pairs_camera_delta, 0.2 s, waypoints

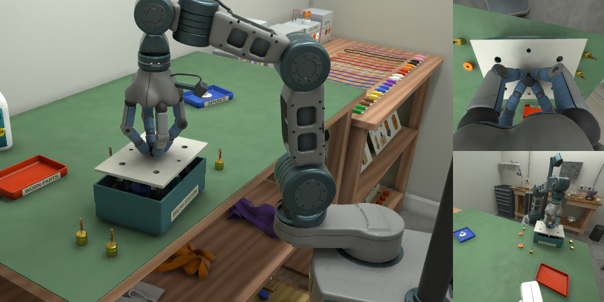R -142 -12 1063, -5 90 44, -92 12 -37, 18, tips 0 -18 157, 19 0 157, 0 19 157, -18 0 157. Base. Camera 1653, 5 -90 -44

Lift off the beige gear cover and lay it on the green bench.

position x=+17 y=-27 z=+16 rotation rx=+0.1 ry=+0.4 rz=+0.3 grip=-15 thumb thumb_x=+0 thumb_y=+19 thumb_z=-11 index index_x=-29 index_y=+0 index_z=-17 middle middle_x=+0 middle_y=-29 middle_z=-18 ring ring_x=+30 ring_y=+0 ring_z=-19 | base forward=+0 left=+0 turn_left=+0.0
